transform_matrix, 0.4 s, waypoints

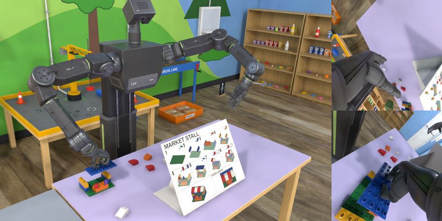R 281 -369 89, 1 0 -100, 5 100 1, 7, tips 14 25 89, 15 53 91, 5 37 55, -8 34 49, -18 32 47. L 496 309 301, 2 -80 -60, 53 -50 69, 81, tips 13 10 103, 18 -89 104, 3 -90 105, -11 -90 102, -24 -88 86. Base. Camera 1355 -1003 865, -67 64 -37, 68 73 3
right matrix: -0.999 0.045 0.009 0.281 0.045 0.999 0.005 -0.369 -0.009 0.005 -1.000 0.089; gripper: 0.007; thumb: 0.014 0.025 0.089; index: 0.015 0.053 0.091; middle: 0.005 0.037 0.055; ring: -0.008 0.034 0.049; little: -0.018 0.032 0.047
left matrix: 0.850 0.526 0.020 0.496 0.328 -0.500 -0.802 0.309 -0.412 0.688 -0.598 0.301; gripper: 0.081; thumb: 0.013 0.010 0.103; index: 0.018 -0.089 0.104; middle: 0.003 -0.090 0.105; ring: -0.011 -0.090 0.102; little: -0.024 -0.088 0.086
base: 0.000 0.000 0.000

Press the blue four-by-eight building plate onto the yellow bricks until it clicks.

right matrix: -0.999 0.045 0.008 0.269 0.045 0.999 -0.001 -0.397 -0.008 -0.001 -1.000 0.062; gripper: 0.004; thumb: 0.015 0.027 0.089; index: 0.015 0.051 0.090; ring: -0.008 0.035 0.049; little: -0.017 0.032 0.047
left matrix: 0.851 0.524 0.018 0.496 0.325 -0.500 -0.803 0.310 -0.412 0.690 -0.596 0.301; middle: 0.003 -0.089 0.105
base: 0.001 0.000 0.000
